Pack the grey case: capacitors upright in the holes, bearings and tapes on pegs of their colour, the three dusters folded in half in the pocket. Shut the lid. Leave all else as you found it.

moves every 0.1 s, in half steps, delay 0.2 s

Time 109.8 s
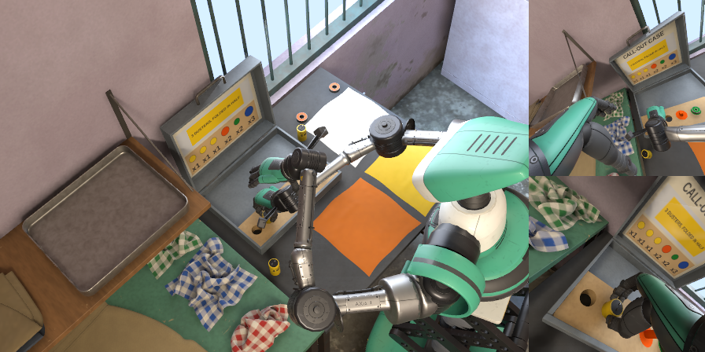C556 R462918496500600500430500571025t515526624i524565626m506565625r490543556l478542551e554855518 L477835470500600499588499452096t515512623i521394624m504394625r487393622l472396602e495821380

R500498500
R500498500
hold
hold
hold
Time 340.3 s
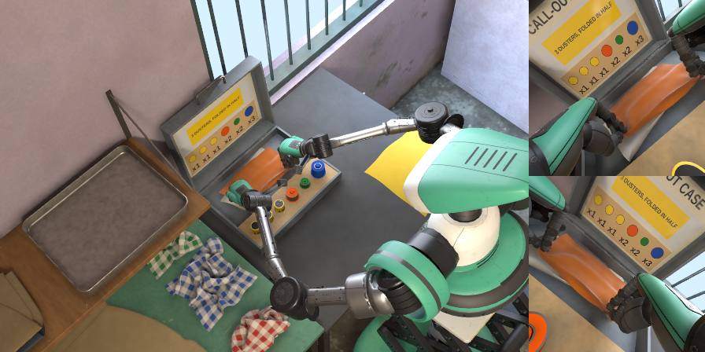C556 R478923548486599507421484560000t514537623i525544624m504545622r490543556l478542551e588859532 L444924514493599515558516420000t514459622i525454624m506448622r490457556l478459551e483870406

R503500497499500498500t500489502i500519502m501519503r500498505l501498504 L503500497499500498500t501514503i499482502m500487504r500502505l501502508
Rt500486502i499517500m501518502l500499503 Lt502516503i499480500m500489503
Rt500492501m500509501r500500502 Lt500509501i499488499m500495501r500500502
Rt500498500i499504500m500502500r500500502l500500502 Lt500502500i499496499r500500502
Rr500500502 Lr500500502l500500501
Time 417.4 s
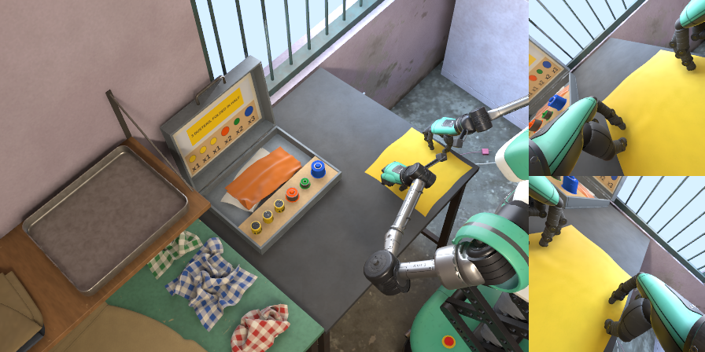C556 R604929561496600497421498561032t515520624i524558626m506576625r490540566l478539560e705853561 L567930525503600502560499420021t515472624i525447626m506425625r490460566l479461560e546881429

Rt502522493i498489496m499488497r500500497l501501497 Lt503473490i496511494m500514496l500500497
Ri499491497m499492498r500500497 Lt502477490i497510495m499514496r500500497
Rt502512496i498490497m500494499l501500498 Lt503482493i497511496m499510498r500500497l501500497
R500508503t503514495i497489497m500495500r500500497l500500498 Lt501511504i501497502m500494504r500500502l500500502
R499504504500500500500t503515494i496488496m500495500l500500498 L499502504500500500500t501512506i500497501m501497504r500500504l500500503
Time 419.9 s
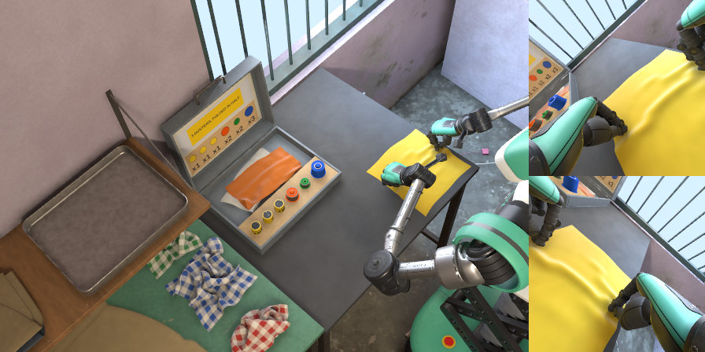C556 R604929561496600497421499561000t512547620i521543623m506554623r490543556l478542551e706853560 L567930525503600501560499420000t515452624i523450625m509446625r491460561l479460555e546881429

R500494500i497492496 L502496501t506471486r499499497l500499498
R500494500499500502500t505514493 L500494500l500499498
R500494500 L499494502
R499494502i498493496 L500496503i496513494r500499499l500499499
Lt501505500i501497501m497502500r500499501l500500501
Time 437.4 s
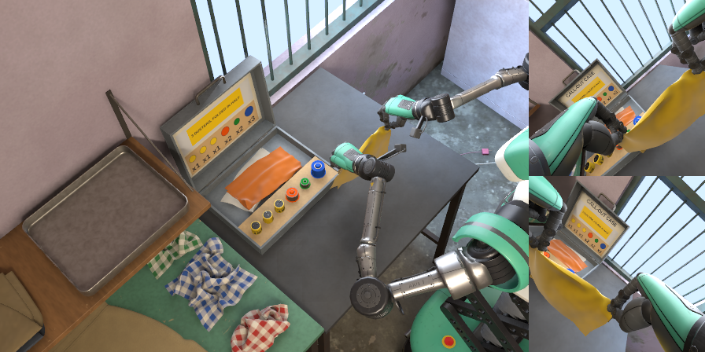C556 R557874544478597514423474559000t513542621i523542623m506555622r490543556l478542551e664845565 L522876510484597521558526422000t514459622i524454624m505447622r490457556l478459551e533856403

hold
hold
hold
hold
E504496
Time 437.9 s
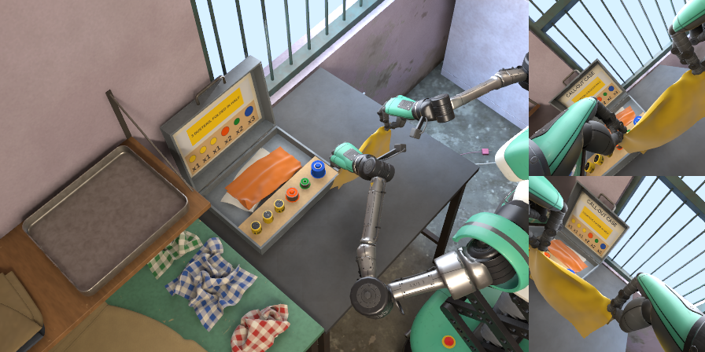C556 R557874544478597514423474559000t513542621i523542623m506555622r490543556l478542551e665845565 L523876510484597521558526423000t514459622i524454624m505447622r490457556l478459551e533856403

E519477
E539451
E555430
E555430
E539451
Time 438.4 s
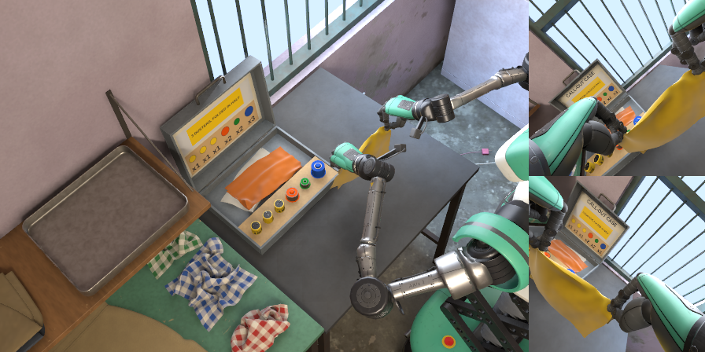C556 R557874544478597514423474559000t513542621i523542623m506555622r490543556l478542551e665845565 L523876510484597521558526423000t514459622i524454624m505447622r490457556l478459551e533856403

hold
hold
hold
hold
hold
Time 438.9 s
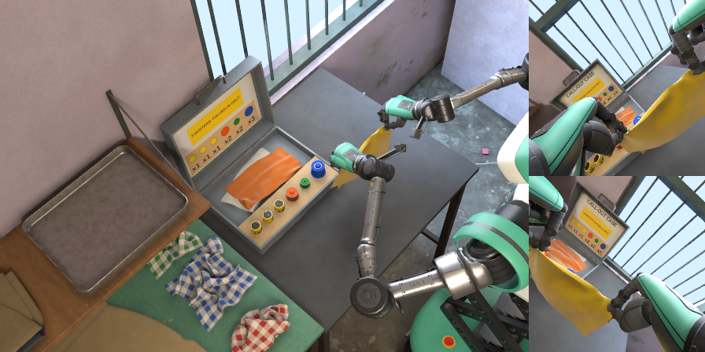C556 R557874544478597514423474559000t513542621i523542623m506555622r490543556l478542551e665845565 L523876510484597521558526423000t514459622i524454624m505447622r490457556l478459551e533856403

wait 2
B500501500
B503506500
B508517500
B513529499
B518539498
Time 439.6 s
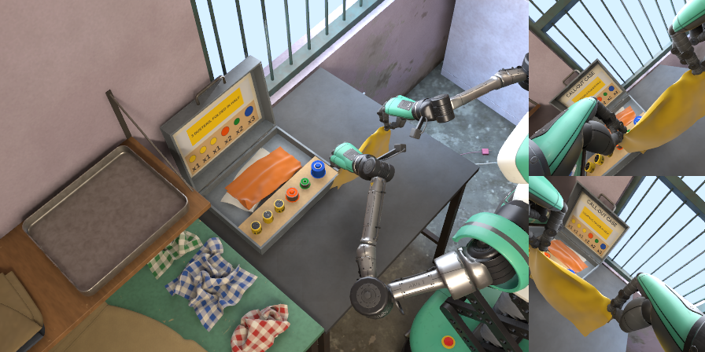C556 R556874544478596514423474559000t513542621i523542623m506555622r490543556l478542551e660845563 L522875510484596521558526423000t514459622i524454624m505447622r490457556l478459551e529856400

B522548500
B524556501
B525559501
B525557500
B524553500
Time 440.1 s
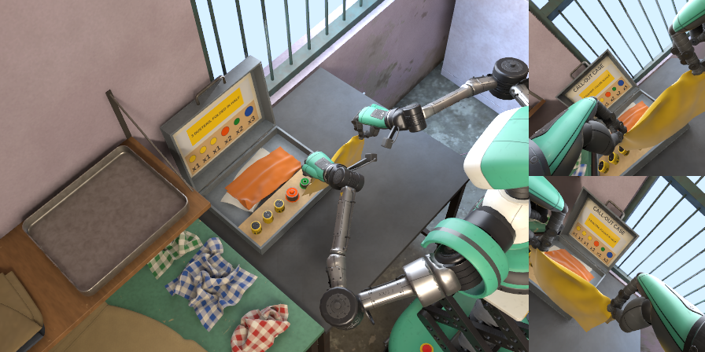C556 R531874534478597514423474559000t513542621i523542623m506555622r490543556l478542551e632845553 L496876500484597521558526423000t514459622i524454624m505447622r490457556l478459551e503855387

B521547500
B517538500
B512526500
B506514500
hold
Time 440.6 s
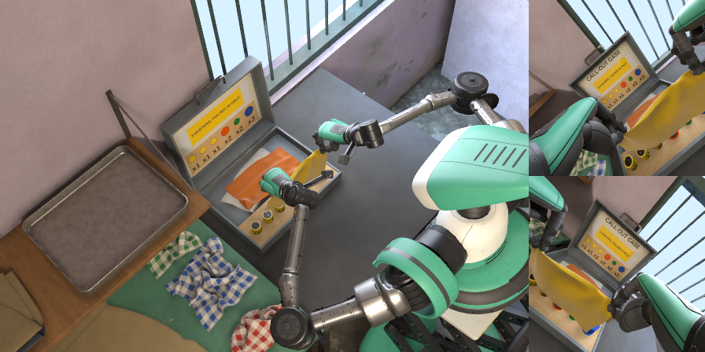C556 R505875525479597514423475559000t513542621i523542623m506555622r490543556l478542551e609845544 L470876491485597521558526422000t514459622i524454624m505447622r490457556l478459551e480855379

hold
hold
hold
hold
hold
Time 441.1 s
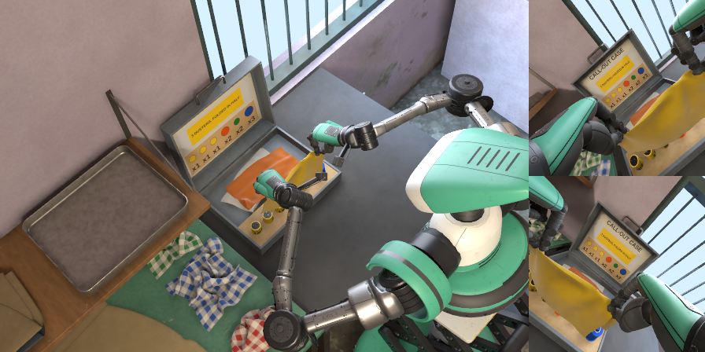C556 R504875525478597514423474559000t513542621i523542623m506555622r490543556l478542551e608845544 L469876491484597521557526422000t514459622i524454624m505447622r490457556l478459551e479855379

hold
hold
hold
hold
hold
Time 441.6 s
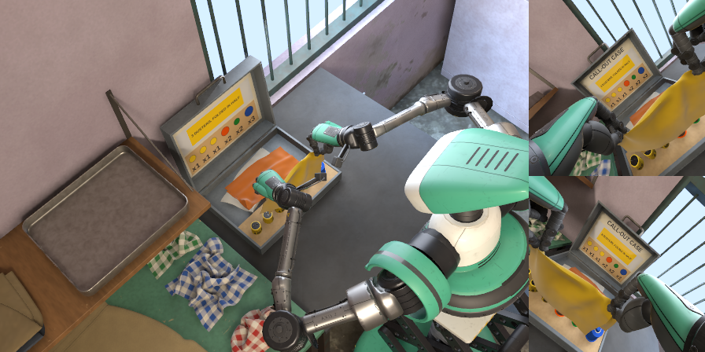C556 R504875525478597514423474559000t513542621i523542623m506555622r490543556l478542551e608845544 L469876491484597521557526422000t514459622i524454624m505447622r490457556l478459551e479855379

hold
hold
hold
hold
hold
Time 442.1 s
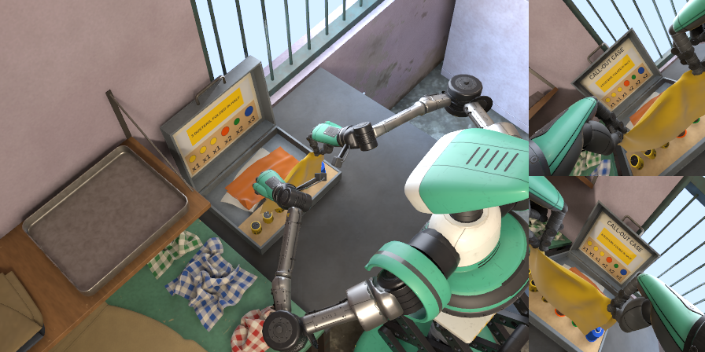C556 R503875525478597514423474559000t513542621i523542623m506555622r490543556l478542551e608845544 L469876491484597521557526422000t514459622i524454624m505447622r490457556l478459551e479855379

hold
R495498507 L495498507
R487498513 L487498513
R481498518 L483498517
R480496519 L481498518
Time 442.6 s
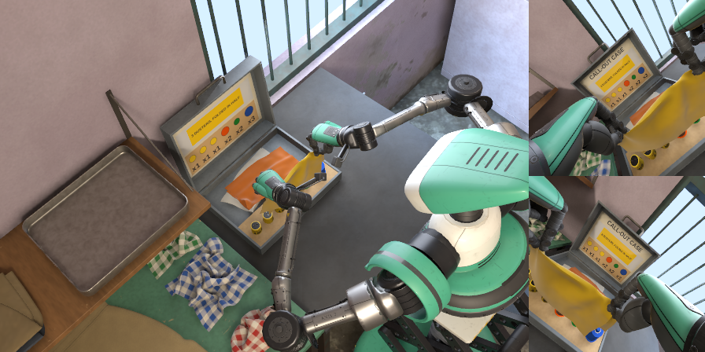C556 R503875526478597514423474559000t513542621i523542623m506555622r490543556l478542551e608845544 L468876491484597521557526422000t514459622i524454624m505447622r490457556l478459551e479856380

R480496519501500502500 L480496519501500502500
R480496519 L481496521
R480496519 L479496522
R479496522501500502500 L476496522501500502500
R476498525 L476498522
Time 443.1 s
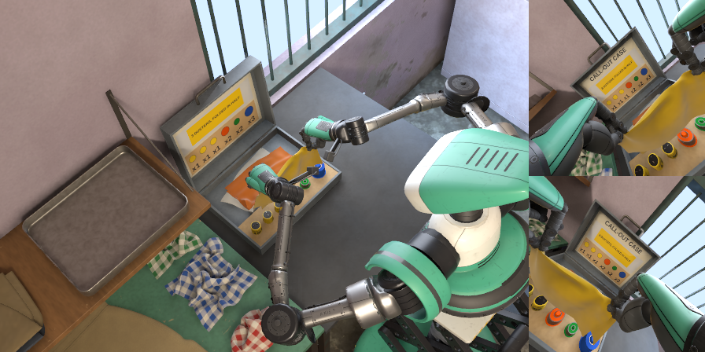C556 R497874531478597514423474559000t513542621i523542623m506555622r490543556l478542551e605844543 L462875497484597521557526422000t514459622i524454624m505447622r490457556l478459551e478857385

R475498523 L478498523
R475498523 L475498523
R475498526501500502500 L473498524501500502500
R475498526 L475498526
R475498526501500502500 L475498526
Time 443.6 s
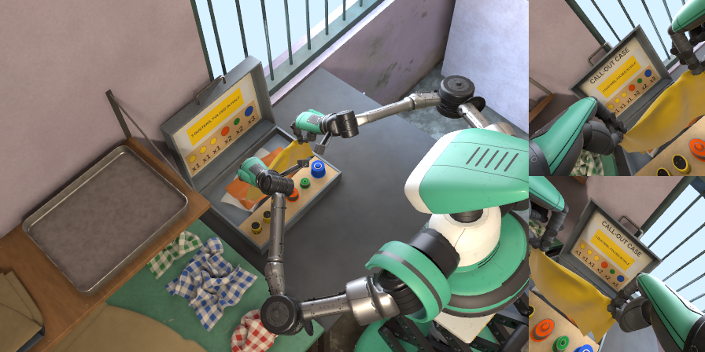C556 R491874537478596515423473559000t513542621i523542623m506555622r490543556l478542551e601844542 L456875503484596521557527422000t514459622i524454624m505447622r490457556l478459551e478858392

R475498526 L473498524501500502500
R472498526501500502500 L472498526
R472498526 L473498527
R473498527 L473498527
R473498527501500502500 L473500527501500502500e500492526
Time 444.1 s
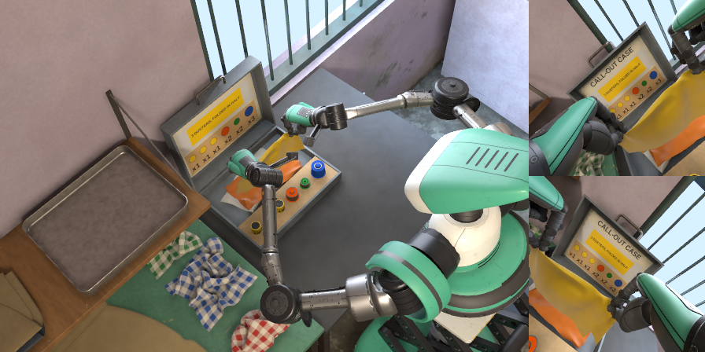C556 R483873545477596515423473558000t513542621i523542623m506555622r490543556l478542551e596843540 L448875510483596522557527422000t514459622i524454624m505447622r490457556l478459551e478858400

R473498527 L473498527504500502500
R473498527 L472498526
R472500526503500503500 L473500527
R470500527 L472500526503498503500
R472502528504500502500 L472502526
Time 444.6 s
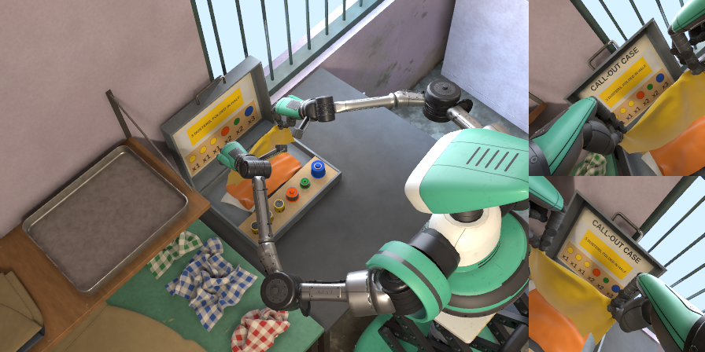C556 R476873552477596516424472558000t513542621i523542623m506555622r490543556l478542551e590842537 L441875518483596523557529423000t514459622i524454624m505447622r490457556l478459551e478856408

R472504528505500503500 L472504528504500505500
R472506528504500505500 L472504528504500505500
R472508528504500505500 L470508527504500505500
R470510527504500505500 L470510527504500505500
R473512524504500505500 L473512524
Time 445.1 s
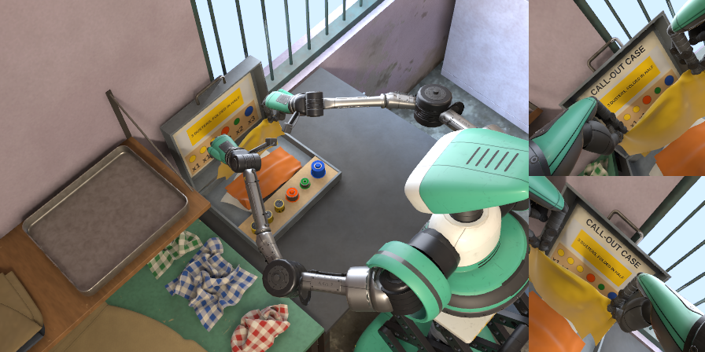C556 R468875560475595518424469557000t513542621i523542623m506555622r490543556l478542551e583842532 L433876525480595525556532424000t514459622i524454624m505447623r490457556l478459551e480856416

R475512523 L475512523504500505500
R478514520503500503500 L478514520
R481514518504500505500 L482514520504498502500
R484514515 L484514515504498502500
R487514513504500502500 L487516513503500503500
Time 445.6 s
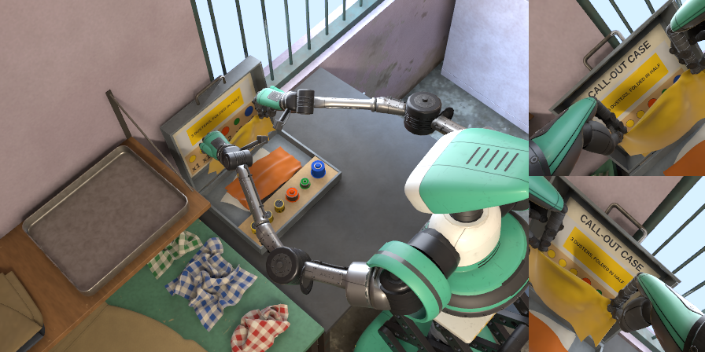C556 R461879566472594520425465556000t513542621i523542623m506555622r490543556l478542551e576843526 L426880532478594527555535424000t514459622i524454624m505447623r490457556l478459551e483855424

R489518512 L490518510
R492520509501502502500 L492520506501500502500
R492522506 L492524506
R494524505 L494526505
R495526504 L495524504
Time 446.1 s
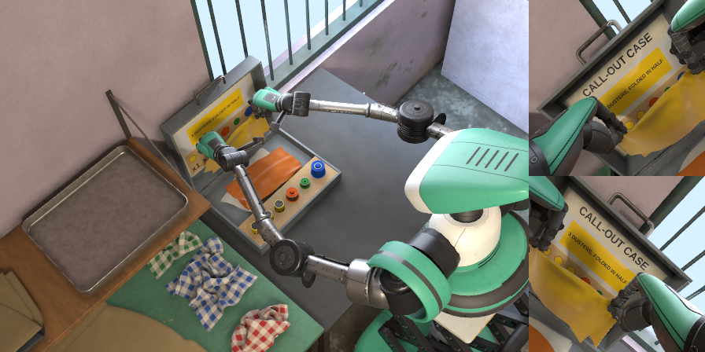C556 R457884570471593522426463556000t513542621i523542623m506555622r490543556l478542551e571844520 L423885535477593529555537425000t514459622i524454624m505447623r490457556l478459551e485856428

R497522503 L498522504
R500512503 L500514503
hold
hold
hold
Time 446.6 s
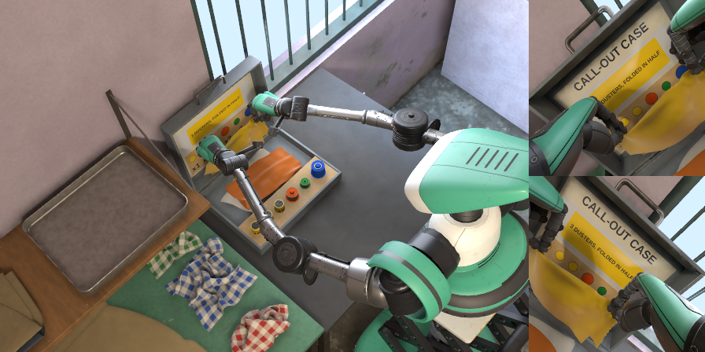C556 R456889571471593522426463556000t513542621i523542623m506555622r490543556l478542551e568846517 L422891536477593529555537425000t514459622i524454624m505447623r490457556l478459551e486857429

hold
R500500500
L500498497
L499494496
hold
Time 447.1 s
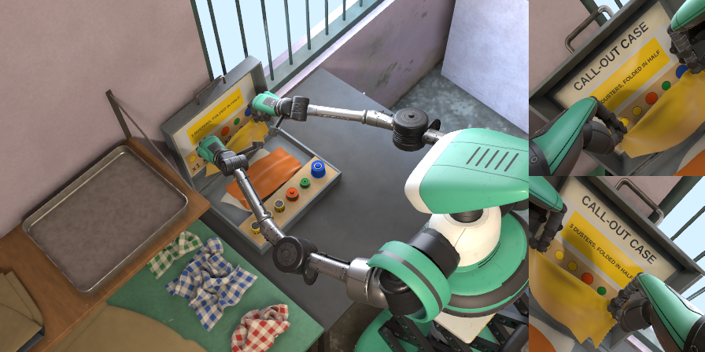C556 R457889571471593522426463556000t513542621i523542623m506555622r490543556l478542551e568846517 L422891536477593529555537425000t514459622i524454624m505447623r490457556l478459551e486857429

hold
hold
hold
hold
hold
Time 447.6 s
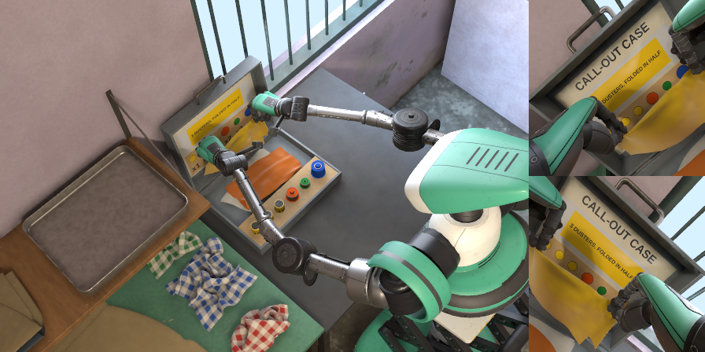C556 R457889571471593522426463556000t513542621i523542623m506555622r490543556l478542551e568846517 L422890536477593529555537425000t514459622i524454624m505447623r490457556l478459551e486857429

R500504500 L503502497
R500508500 L505506496
R502512499 L503510495
R502514499 L506510495
R500514500 L506512495
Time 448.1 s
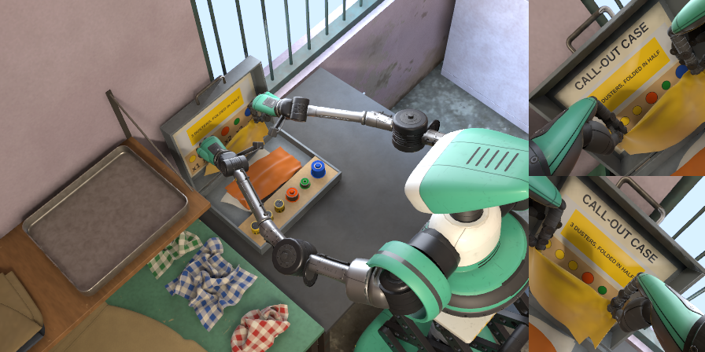C556 R456891571471593522426463556000t513542621i523542623m506555622r490543556l478542551e568846516 L422891535477593529555537425000t514459622i524454624m505447623r490457556l478459551e486858428

R500514497 L508512494
R500514497 L506512492
R503514500 L506512492
R503512497 L508514494e494504487
R505512496 L508514494
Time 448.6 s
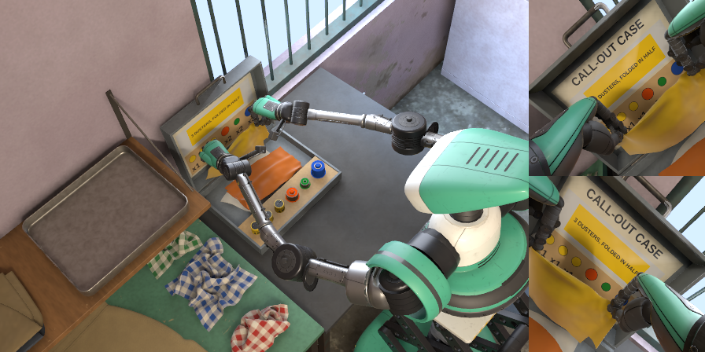C556 R457895570471593522426463556000t513542621i523542623m506555622r490543556l478542551e567848514 L424894534476593529555537425000t514459622i524454624m505447623r490457556l478459551e485860425

R508510494e517502525 L508514491
R511508488e524498529 L511512491
R514510489e526502528 L508512491
R514512489 L508514491
R511514491 L506516492
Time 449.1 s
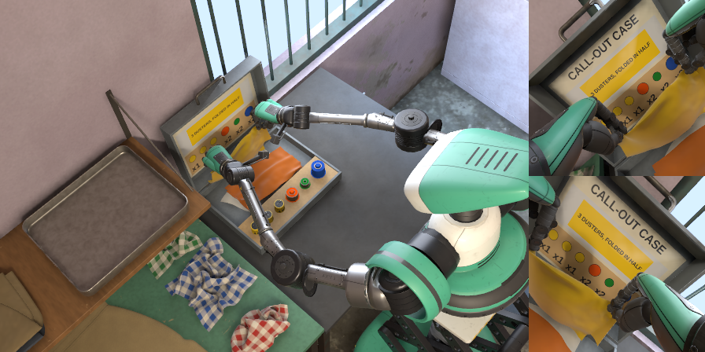C556 R458898569471593523426463556000t513542621i523542623m506555622r490543556l478542551e572849520 L426898532476593529555537425000t514459622i524454624m505447623r490457556l478459551e484862421

R506514492 L506514495
R505514493 L505516496
R503514495 L505516496
R503514497 L505514496
R502516499 L505514496
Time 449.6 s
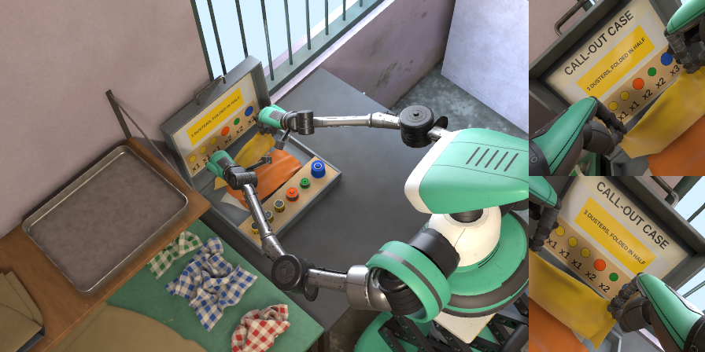C556 R460901567471593523426463556000t513542621i523542623m506555622r490543556l478542551e574851523 L427903530476593529555537425000t514459622i524454624m505447623r490457556l478459551e485865419

R502514499501498502500 L505512496501500502500
R500512500 L505512496
R500510500501500502500 L503510495501500502500
R502510499 L503508495
hold
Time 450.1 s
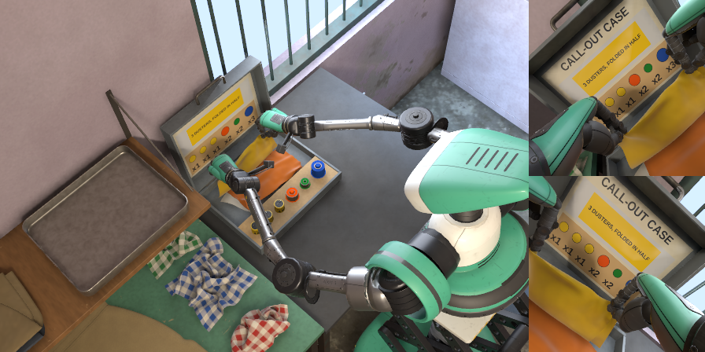C556 R461905567470593523426462555000t513542621i523542623m506555622r490543556l478542551e574853522 L429906529476592530554538425000t514459622i524454624m505447623r490457556l478459551e485867418

hold
hold
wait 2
R500496497
R500494497
hold
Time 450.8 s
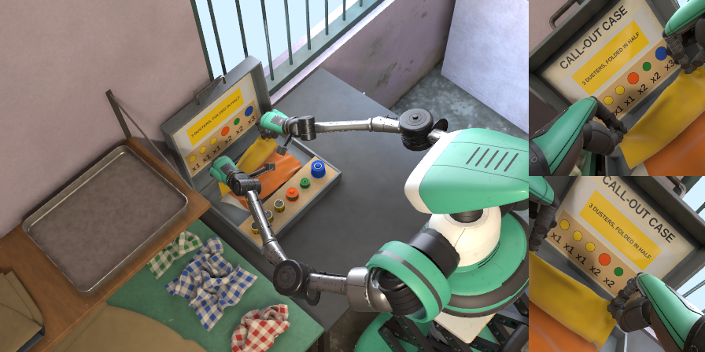C556 R461906566470592523426462555000t513542621i523542623m506555622r490543556l478542551e575853522 L429907529475592530554539425000t514459622i524454624m505447623r490457556l478459551e485868417

R500498500
hold
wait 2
R505502496 L503502497
R508506491499500498500 L506506495499500498500
R511508491 L508508491
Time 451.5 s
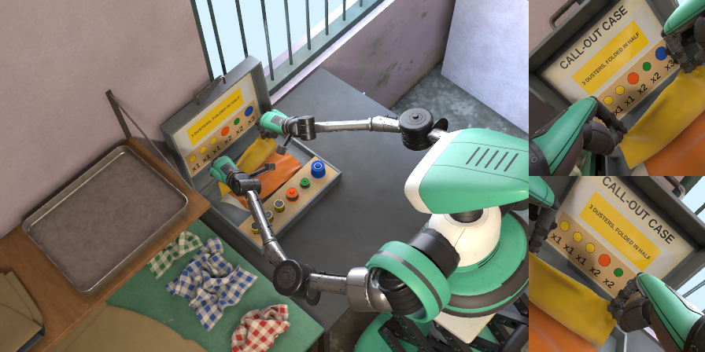C556 R461906566469592523426462555000t513542621i523542623m506555622r490543556l478542551e575853523 L429907529475592530554539425000t514459622i524454624m505447623r490457556l478459551e485868417

R511508491499500498500 L510508490499500498500
R511510488497500497500 L510510490497500497500
R513510487497500497500 L511512491497500497500
R513510487497500497500 L511512488497500497500
R514512486496500498500 L511510488497500497500
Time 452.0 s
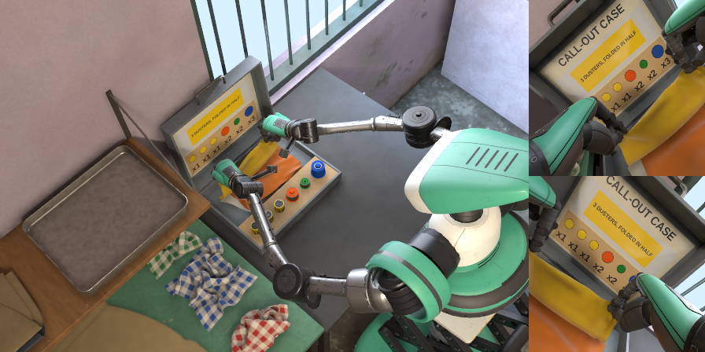C556 R463908563471593522425464556000t513542621i523542623m506555622r490543556l478542551e578854525 L431910526477593528555536425000t514459622i524454624m505447623r490457556l478459551e485869415

R514512486496500498500 L511510488497500497500
R514512486496500495500 L513514487495500497500
R514512486496500495500 L513514487495500497500
R514512486496500495500 L513512487496500495500
R516512485496500495500 L513512487496500495500
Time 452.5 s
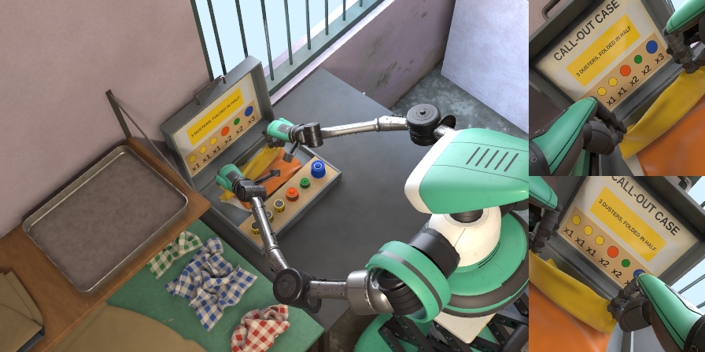C556 R467912559474595519424468557000t513542621i523542623m506555622r490543556l478542551e581855528 L434913523480595525556532424000t514459622i524454624m505447623r490457556l478459551e485870412

R516512485496500495500 L513512487496500495500
R517512486496500495500 L514512489496500495500
R516512485495500497500 L514512489496500495500
R514512486495500497500 L513512487496500495500
R514512486495500494500 L513510487495500497500
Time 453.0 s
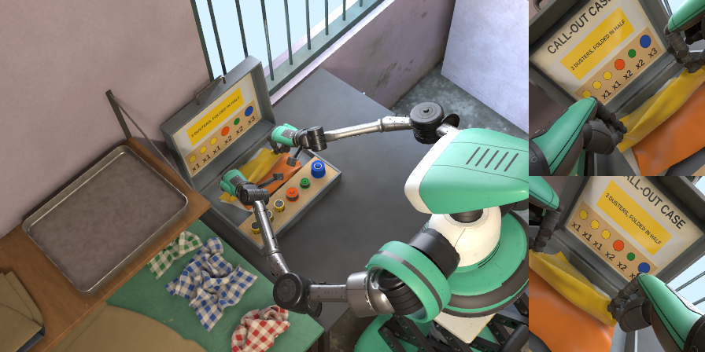C556 R471915555477596516423472558000t513542621i523542623m506555622r490543556l478542551e585856530 L438917519484596522557527423000t514459622i524454624m505447623r490457556l478459551e485872409

R513510484495500494500 L511510488493500495500
R513510487495500494500 L511510488495500494500
R513510487496500495500 L511508488496500495500
R513508487495500497500 L511508488496500495500
R512508490495500497500 L511508488496500495500
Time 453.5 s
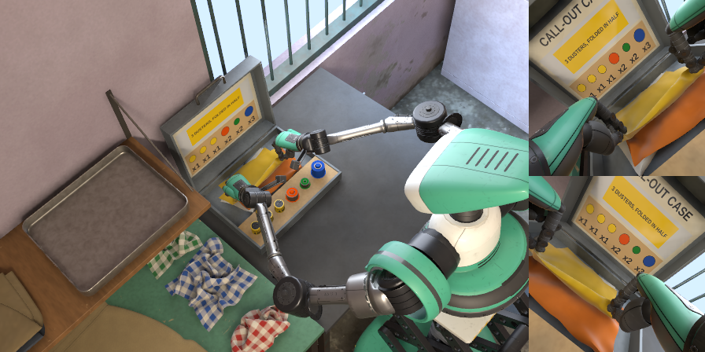C556 R475918551482598511422479559000t513542621i523542623m506555622r490543556l478542551e586856531 L441920516488598518558521422000t514459622i524454624m505447623r490457556l478459551e485872407

R512506490496500495500 L510506490495500497500
R510506490496500495500 L509506492495500497500
R508506491496500495500 L508504494497500497500
L505502496
hold
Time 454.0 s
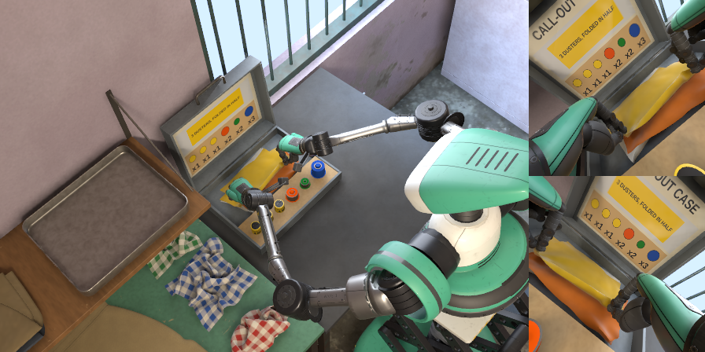C556 R478921548485599507422484560000t513542621i523542623m506555622r490543556l478542551e588857532 L444922513491599514559516421000t514459622i524454624m505447623r490457556l478459551e485872405

hold
L500500500
Rt505520491i496493496m499493496r500500501 Lt505476489i495511495m501508496r500501500l500500501
Rt504506497i500504500m499500499r500499502l501498502 L500500500499500498500t503491496i498499499m501499499r500500503l501502502
R500500500t502489502i501520503m500509502r500498505l501498506 Lt502508501i501483502m501489502r501504506l501502505
R500502500t502483504i500524503m500512503r500498508l501498508 L500500500t503515502i502482501m500487502r500502505l501502507
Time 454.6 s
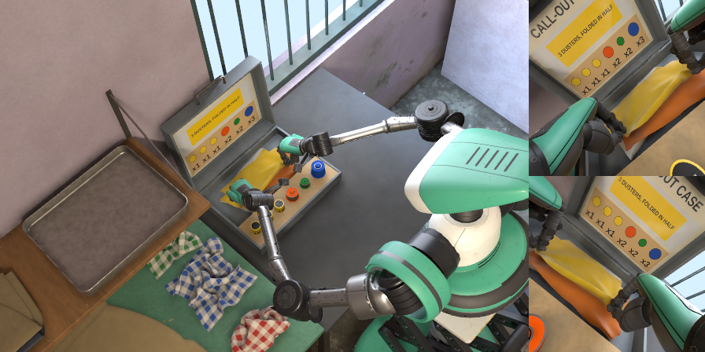C556 R478921548486599507421485560000t513544621i524543623m506556623r490542557l478541551e588857532 L444923513492599513559515421000t512459622i522453625m506446623r490457557l478459552e485872405

R500502500499500498500t502481504i500520502m501511502r500499507 Lt503517503i501481500m500487503r500501503l500501506
Rt500490502i499509500 L502502499499500498500t501511501i500489499m500494501r500500502
R500500500t500497500m500501500r500500502l500500501 Lt500503500i500496499r500500502
L500500500r500500502
Li500501500r500500502
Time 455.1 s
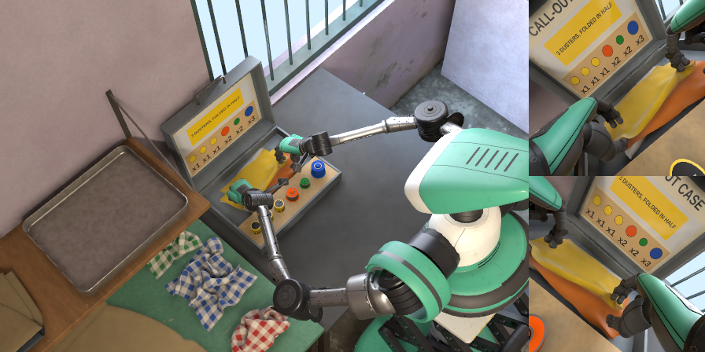C556 R478922548487599506421486560027t515526624i524567625m507568625r490540565l479539559e587857531 L444923513493599512559514421028t515474624i524432625m506432625r490460563l478461559e485872406

R500500500 L500500500r500500502
Lr500500502
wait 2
R500490500497500500500 L502490499
R502480499 L502480499499500498500
R502472499499500498500 L500472497e489484496
R503470497 L500470497500502497500
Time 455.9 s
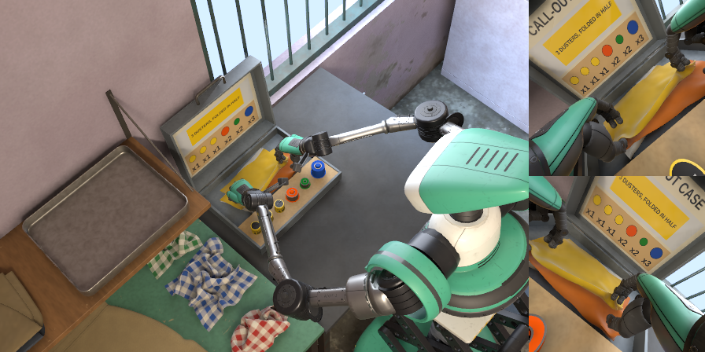C556 R478920548487599505421487560026t515526624i523567625m506567625r490540566l479539560e587856532 L444922513493599512559514421027t515474624i524433625m506432625r490460566l478461559e485872406

R504470499499500498500 L501472494499502496500
R507470499497500497500 L499470493499500496500
R510470502497500497500 L498470488497500497500
R515470503497500497500 L495470484497500497500
R521470506497500497500 L492470481497500497500
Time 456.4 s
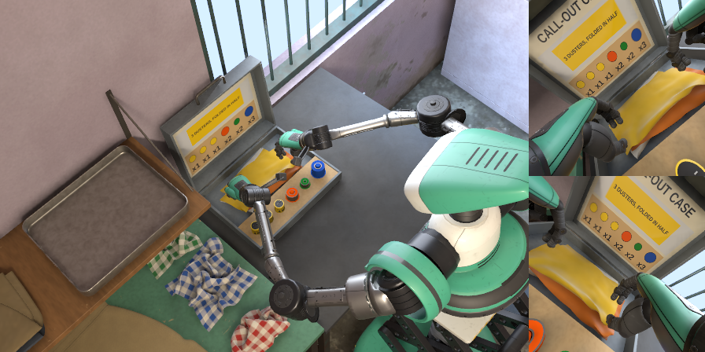C556 R480913548489599504421489560026t515526624i523567625m506567625r490540566l479539560e589852534 L444914511496599512559512420027t515474624i524433625m506432625r490460566l478461559e482868404

R523470509497500497500 L489472478497500497500
R526472510497500497500 L489472478497500497500
R525474508496500498500 L491472476496500498500
R523472507496500498500 L492472478497500497500
R521474504497500497500 L494474479
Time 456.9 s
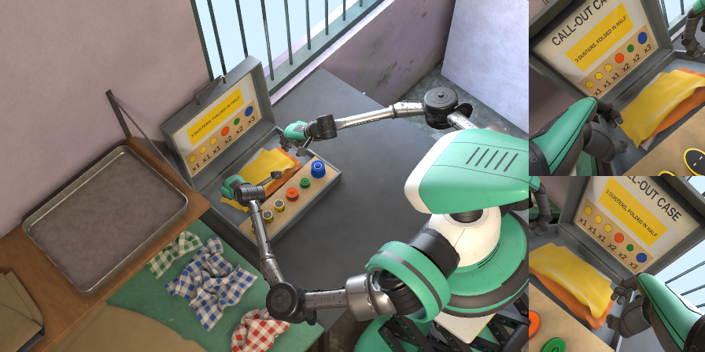C556 R486905550491600502421492561026t515526624i523567625m506567625r490540566l479539560e595848538 L442907506499600509560508420027t515474624i524433625m506432625r490460566l478461559e480865400

R520476502 L498474481499500498500
R520478502499500498500 L499476483
R517478502 L499478486499500498500
R514482501499500498500 L500482487
R507490499
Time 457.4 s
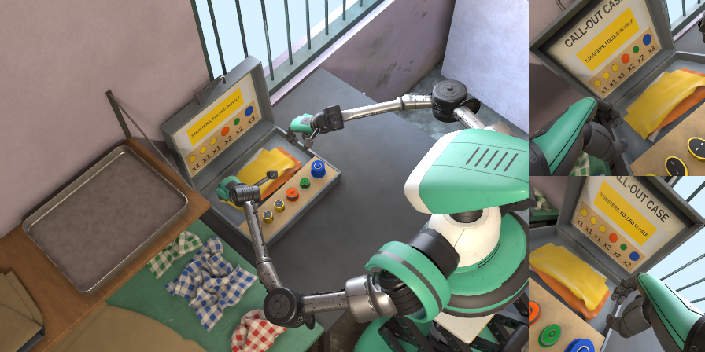C556 R491899551492600500421494561026t515526624i523567625m506567625r490540566l479539560e600845541 L441900501500600508560506420027t515474624i524433625m506432625r490460566l478461559e479862396

hold
L500500500
hold
Li500499500
Lt515495501i501489501m500495502r500500501
Lt539476492i502464498m501477504r500500517l501502505
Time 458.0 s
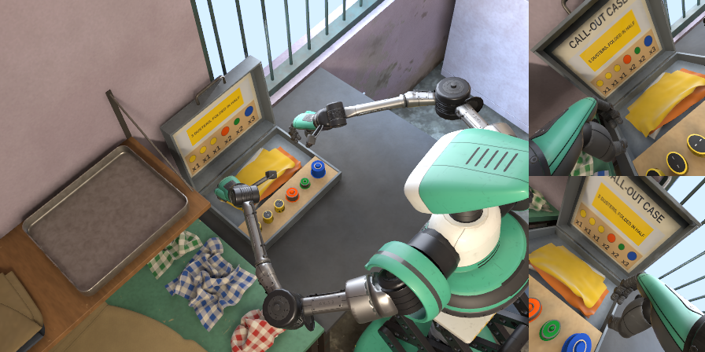C556 R492897551493600500421495561026t515526624i523567625m506567625r490540566l479539560e601845541 L441898499500600508560506420027t515474624i524433625m506432625r490460566l478461559e479862395

Lt550456477i503441485m500443497r496474548l497493529
Lt536443461i502442475m499430482r492422546l488457544
Lt503442455i500463477m498441473r492402516l477424525
Lt488462470i500483485m498469478r497427488l482427499
Lt491483486i500495495m499493494r500470484l494464490
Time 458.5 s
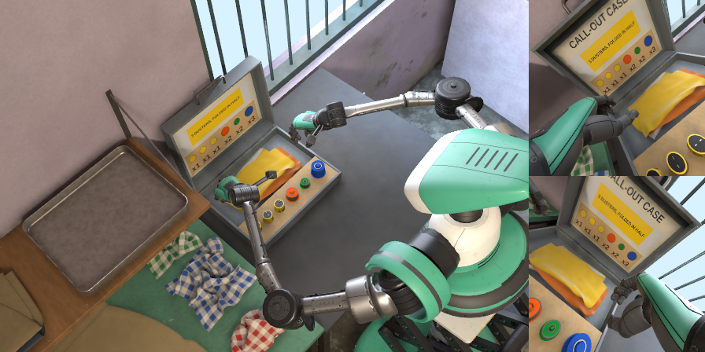C556 R492897551493600500421495561026t515526624i523567625m506567625r490540566l479539560e601845541 L441898499501600508560506420042t571425596i527369609m506367619r484412621l469442600e479862395

Lt496497499i501502503m499511509r501491492l500489492
Lt497508509i501513512m500553523r501522513l502506504
Lt489515516i502519516m500597499r505577511l508542511
Lt480520517i502521515m501594456r507600473l517575489
Lt478517510m502556442r506572444l517567460
